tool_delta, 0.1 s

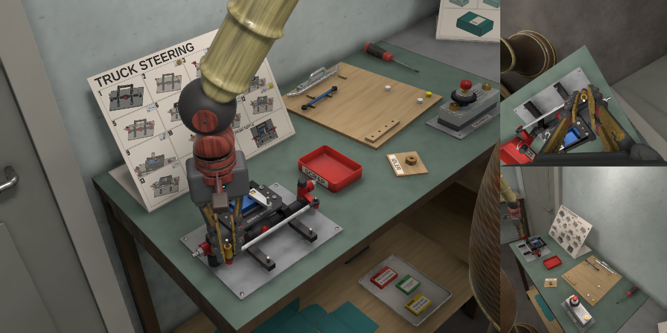R -85 655 635, 1 100 0, -99 1 -16, 18. Base. Camera 1621, -4 61 79, 100 7 0

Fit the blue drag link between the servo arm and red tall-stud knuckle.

R498500486500500500500 B500500500
